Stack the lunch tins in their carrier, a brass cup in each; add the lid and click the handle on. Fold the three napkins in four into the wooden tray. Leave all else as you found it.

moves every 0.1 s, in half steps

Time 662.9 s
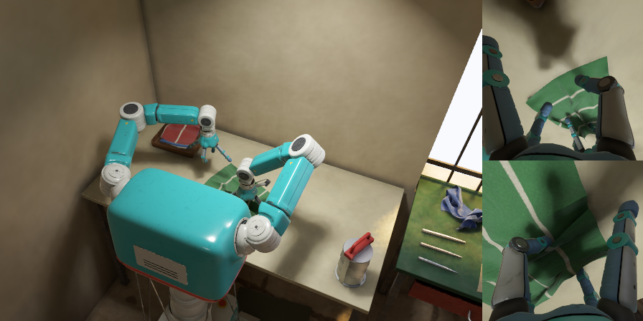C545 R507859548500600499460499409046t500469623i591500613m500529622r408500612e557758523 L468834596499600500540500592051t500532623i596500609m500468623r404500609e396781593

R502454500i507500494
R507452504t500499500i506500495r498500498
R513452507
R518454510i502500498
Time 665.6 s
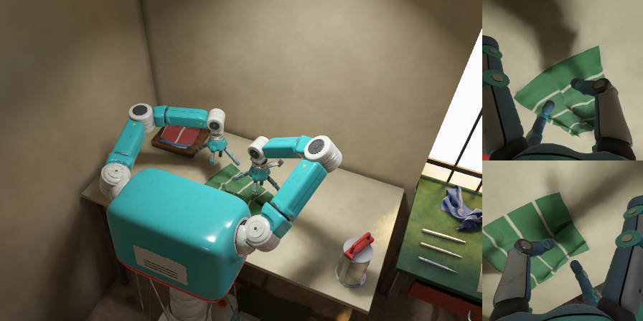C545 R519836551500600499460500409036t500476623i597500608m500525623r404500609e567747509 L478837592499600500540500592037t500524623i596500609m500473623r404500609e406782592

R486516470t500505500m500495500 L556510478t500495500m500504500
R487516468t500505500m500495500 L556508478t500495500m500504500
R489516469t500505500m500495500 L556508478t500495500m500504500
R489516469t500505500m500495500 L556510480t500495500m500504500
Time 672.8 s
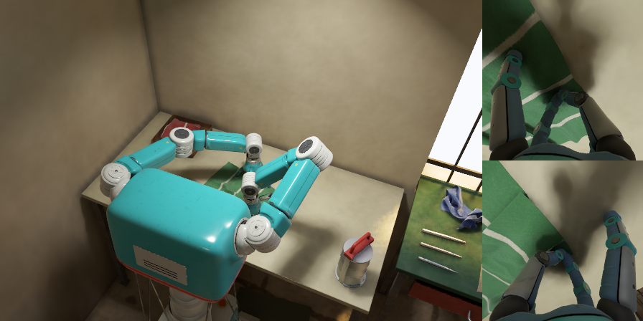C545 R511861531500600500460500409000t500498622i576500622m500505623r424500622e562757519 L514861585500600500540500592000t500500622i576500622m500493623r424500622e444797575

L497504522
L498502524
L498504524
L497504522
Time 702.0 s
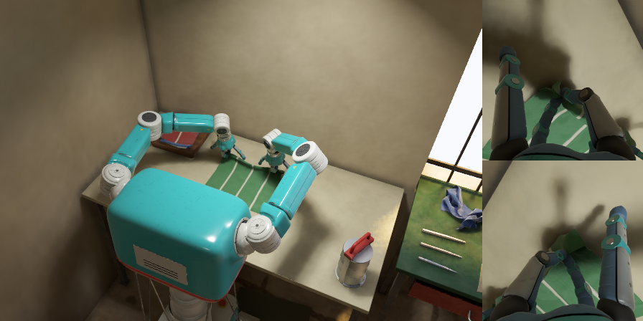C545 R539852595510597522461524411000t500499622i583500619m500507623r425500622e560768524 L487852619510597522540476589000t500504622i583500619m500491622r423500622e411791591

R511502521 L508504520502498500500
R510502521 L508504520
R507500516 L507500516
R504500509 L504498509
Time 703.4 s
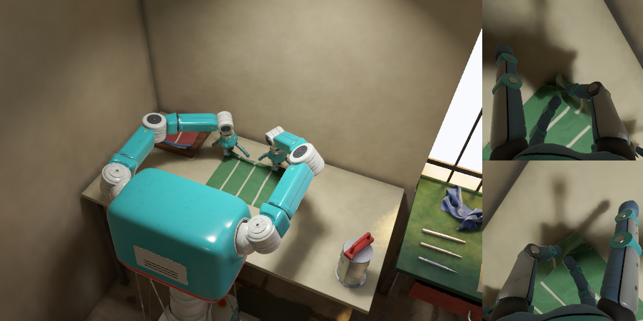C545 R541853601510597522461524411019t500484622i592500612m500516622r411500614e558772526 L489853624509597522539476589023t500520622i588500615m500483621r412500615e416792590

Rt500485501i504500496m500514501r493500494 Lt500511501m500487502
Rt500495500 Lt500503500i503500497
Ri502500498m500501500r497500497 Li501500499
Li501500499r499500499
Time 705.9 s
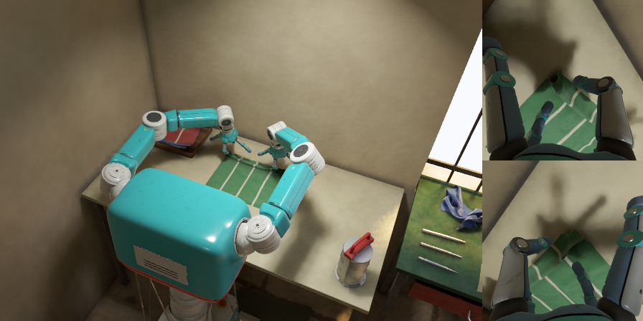C545 R542847601508598519461521410046t500470623i596500608m500530623r407500612e559770525 L489847624508598519540480589047t500530623i595500610m500470623r404500608e416789590

R495448476491500504500 L484450480491500504500
R490456465491500504500e508464485 L481456467489500504500
R484472455489500504500 L477470458489500504500
R481484448489500504500 L474482453488500506500
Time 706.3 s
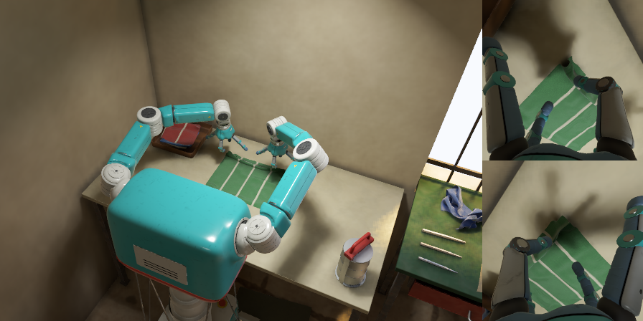C545 R539839593505599512460513409046t500470623i596500608m500530623r407500612e560763522 L484839617505599511540488591047t500530623i595500610m500470623r404500608e412784591

R480492446488500506500 L475490449488500506500
R482492446488500506500 L475492447488500506500e474492504
R480490446488500506500 L473492449489500504500e474490504
R479490448489500504500 L475490451489500504500
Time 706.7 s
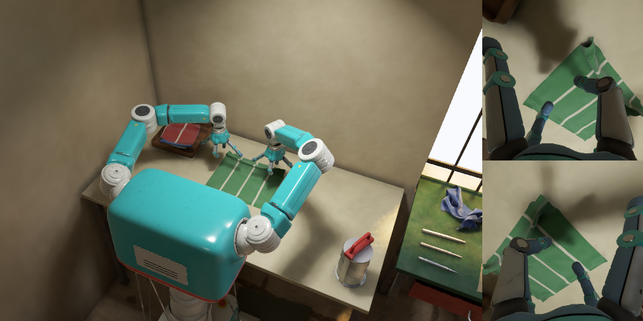C545 R535838581501600504460504409046t500470623i596500608m500530623r407500612e564759518 L478838606502600503541496591047t500530623i595500610m500470623r404500608e407783592

R487492460493502503500 L482492463493500504500
R492498473495500503500 L489496477495500503500
R496496489 L494496488
hold
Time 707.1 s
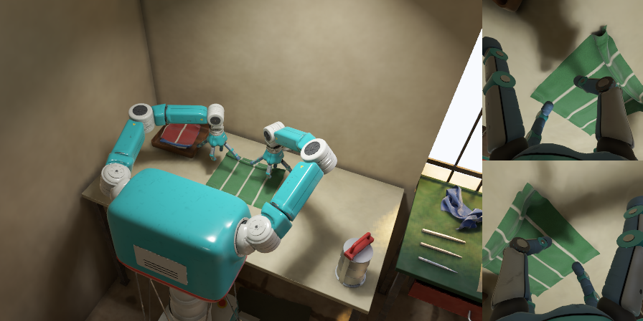C545 R533837576500600500460500408046t500470623i596500608m500530623r407500612e566757516 L476837601500600500541500591047t500530623i595500610m500470623r404500608e404782593

hold
hold
R500504500 L502504499
R502512500 L502510500
R503518503 L503518503
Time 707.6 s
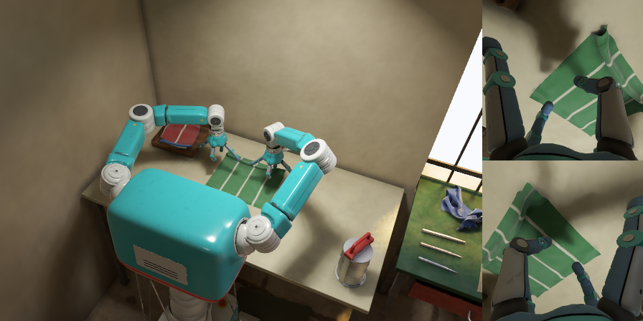C545 R533839577500600500460500408046t500470623i596500608m500530623r407500612e566758517 L476839602500600500541500591047t500530623i595500610m500470623r404500608e405783593

R503522505 L503522503
R505526505 L505526503500498500500
R506528508 L505528505
R505530505498498500500 L505530505
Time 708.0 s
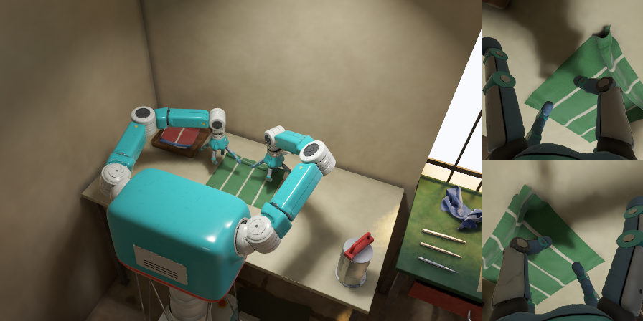C545 R535845578500600500460500408046t500470623i596500608m500530623r407500612e565762518 L478845603500600500540500592047t500530623i595500610m500470623r404500608e406786593

R505528505 L505530503500498500500
R505528505 L505530503
R505528505 L505528503
R503530505 L504528501
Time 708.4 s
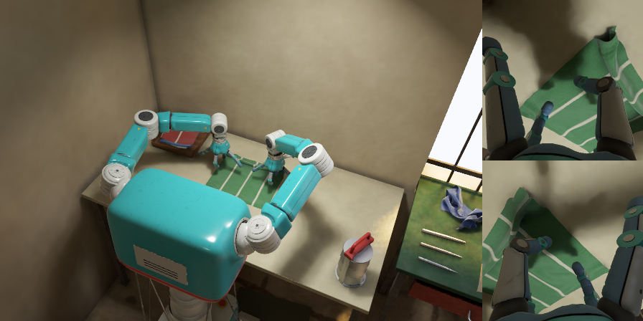C545 R536852580500600499461499408046t500470623i596500608m500530623r407500612e565767521 L479852604500600499539501592047t500530623i595500610m500470623r404500608e408790592

R501528502 L502530500
R500526500 L500526500
R499522498 L500522500
R499516498 L500516498
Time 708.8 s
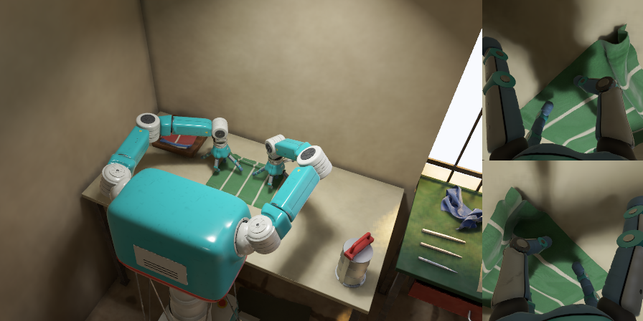C545 R536858580500600499461499408046t500470623i596500608m500530623r407500612e564771522 L479858604500600499539501592047t500530623i595500610m500470623r404500608e409794592

R500510498 L499510498
R500504498
hold
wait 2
R500500500 L500500498
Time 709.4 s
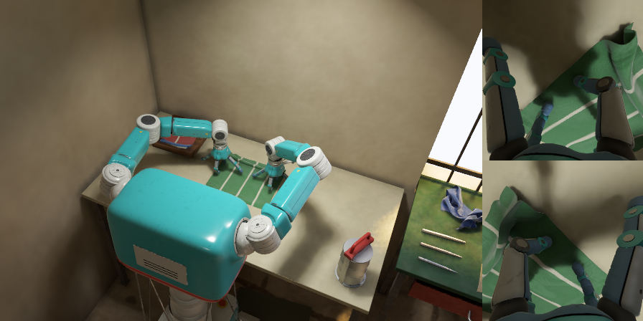C545 R536860580500600499461500408046t500470623i596500608m500530623r407500612e564772522 L479860604500600499539501592047t500530623i595500610m500470623r404500608e409794592

R500502500 L500504498
R499504498 L498504500
R499504498 L498504500
R499504498 L498504500
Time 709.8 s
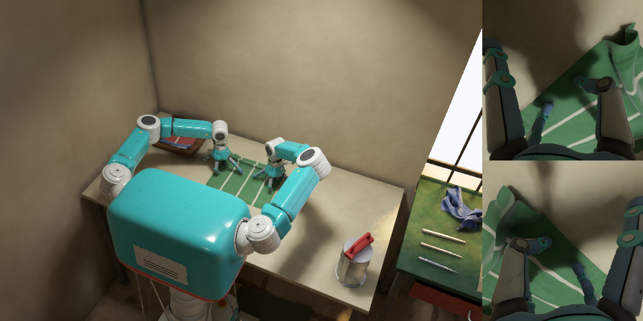C545 R536861580500600500461500408046t500470623i596500608m500530623r407500612e564773523 L479861604500600500539500592046t500530623i595500610m500470623r404500608e409795592

R500506498 L499506498
Rm500500501
hold
Rt500504499i499500501m500494499r497500497 Lt500499501
Rt500507498i496500503m500489497r499500500 Lt500498500i501500499m500503500r500500501
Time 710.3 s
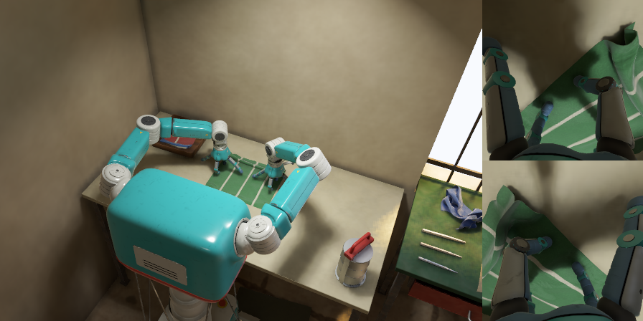C545 R536861580500600500461500408044t500471623i596500608m500529622r408500612e564773523 L479861604500600500539500592046t500530623i595500610m500470623r404500608e409795592

Rt500508498i495500504m500488497r503500502 Lt500494499i499500500m500509498r502500502
Rt500505499i495500504m500493498r505500504 Lt500493498i496500503m500511497r505500504
R499502498i495500504m500499500r505500504 Li495500504m500507498r505500504
Rt500500501i495500504m500502501r505500503 L499504498t500498500m500502500r505500504
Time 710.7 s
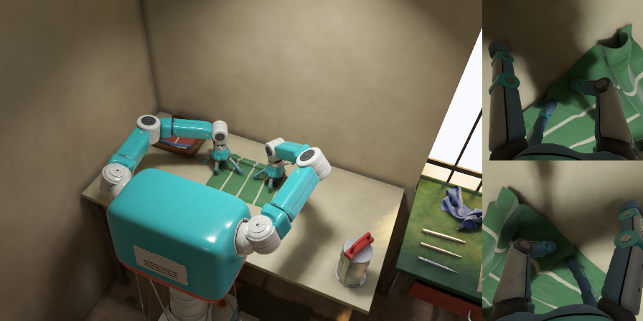C545 R536862580500600500461500408027t500479620i591500613m500519620r411500615e564773523 L479861604500600500539500592031t500524621i589500615m500479621r408500611e409795592

Rt500498502i495500503m500503502r500500499 Li501500499m500499501r505500504
Rm500503502r498500498 Lt500501501i503500498m500498501
Ri500500501r498500499 Li504500497
Rt500503500i503500498m500496499r498500499 Lt500497500i505500496m500505499r500500499
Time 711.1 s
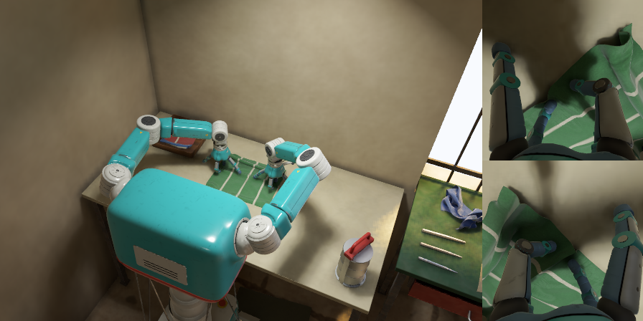C545 R536862580500600500461500408028t500479621i587500616m500521621r411500614e564773523 L479861604500600500539500592031t500523621i588500615m500478621r412500615e409795592

Rt500510496i501500500m500485493r502500501 L499504498t500489496i503500498m500515493r501500501
Rt500517491i500500499m500476486r503500502 Lt500482491i499500500m500525486r504500502
R499502498t500516491i499500500m500477486r505500503 L499504496t500483491i497500502m500523486r505500503
R498500500t500511495i499500500m500486492r506500503 Lt500489495i496500503m500515492r506500503
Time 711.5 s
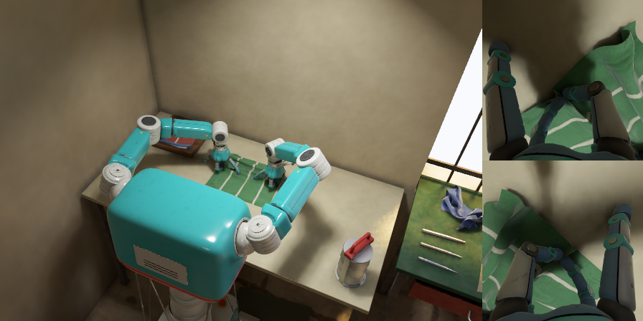C545 R536863580500600500461500408000t500491615i586500617m500504613r414500616e564774523 L479862604500600500539500592000t500509615i588500615m500496613r415500617e409796591

R499500498m500490496r506500503 L499500498i494500504m500510496r506500503
R500502498t500509497i501500499m500489495r506500503 L500504500t500492497
R502506499t500512495m500486493 Lt500490495i497500502m500513493r504500502
Rt500514494m500485492 Lt500486493i497500502m500514492r503500502
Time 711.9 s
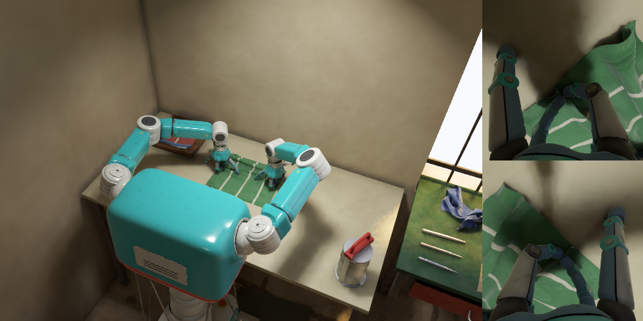C545 R536863580500600500461500408000t500492618i582500620m500504615r418500618e564774523 L479862604500600500539500592000t500510618i583500618m500497614r421500620e410796591

R500508498t500515492i503500498m500483490r504500502 Lt500485493m500515492r503500502
R500508498t500516492m500482489r504500502 Lt500484492i499500501m500516491r503500502
R501508496t500516491m500480488r504500502 Lt500483491m500518489
R501508496t500516490m500480487 Lt500482490i501500499m500519488
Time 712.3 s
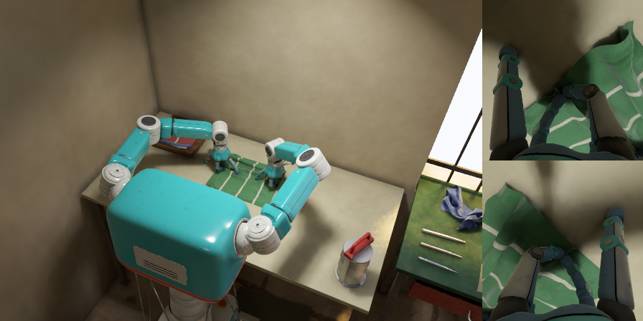C545 R536862580500600500460500408000t500493620i581500620m500505618r422500620e564774523 L479861604500600500539500592000t500509621i582500619m500497617r424500622e410795591

R500506498t500516489m500479485 L499508498t500482489i502500498
Rr502500501 L499508498m500520486
L497506497t500482488m500520485
R501506496
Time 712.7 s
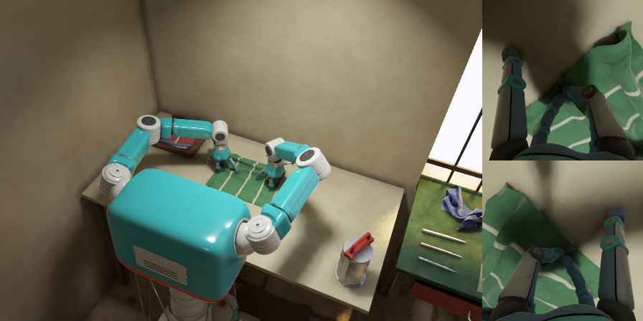C545 R536862580500600500461500408000t500494620i582500620m500505618r424500621e564774523 L480861604500600500539500592000t500509622i580500620m500497618r424500622e409795591

R501504496
hold
Rm500478484
hold
Lt500503503i513500491m500492506r484500491
Lt500500503i516500488m500494507r480500487
